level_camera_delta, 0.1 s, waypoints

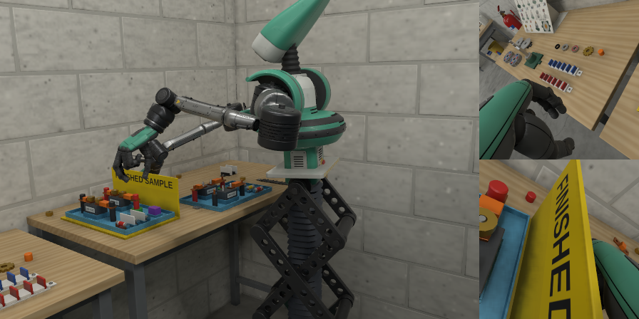R -370 476 1639, 0 100 -1, -56 0 83, 31, tips 15 23 124, 24 69 125, 6 69 125, -10 41 58, -21 40 53. L -290 279 1179, 0 100 0, 92 0 38, 36, tips 15 -21 125, 23 -72 126, 7 -72 126, -10 -40 66, -22 -39 59. Base. Camera 502, -1 20 98, 100 3 0

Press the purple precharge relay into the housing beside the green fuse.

R500474500500500500485t502521494i499490497m500488496r499501498l500501499 L500500500500500500501t500500500i500500500m500500500r500500499l500500500 B500500500
